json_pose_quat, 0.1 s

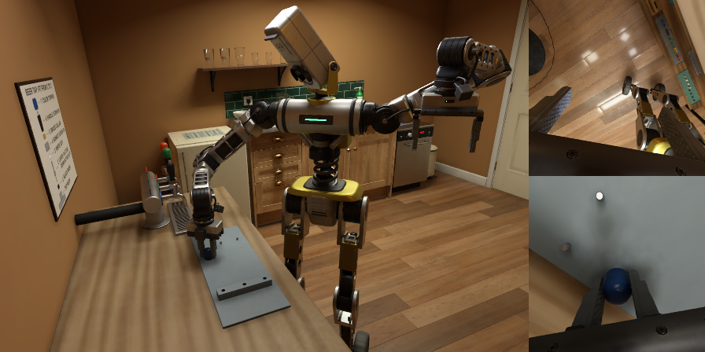R 413 -287 25, 0 0 -100, -14 99 0, 31. L 331 374 423, 0 0 -100, 0 -100 0, 110. Base. Camera 1198 307 641, -85 -40 -34, -41 91 -5
{"right": {"position": [0.413, -0.287, 0.025], "rotation": [0.000, 0.069, -0.998, 0.000], "gripper": 0.031}, "left": {"position": [0.331, 0.374, 0.423], "rotation": [0.000, 1.000, 0.000, 0.000], "gripper": 0.110}, "base": [0.000, 0.000, 0.000]}

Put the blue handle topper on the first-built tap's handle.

{"right": {"position": [0.409, -0.290, 0.041], "rotation": [0.000, 0.165, -0.986, 0.000], "gripper": 0.000}}
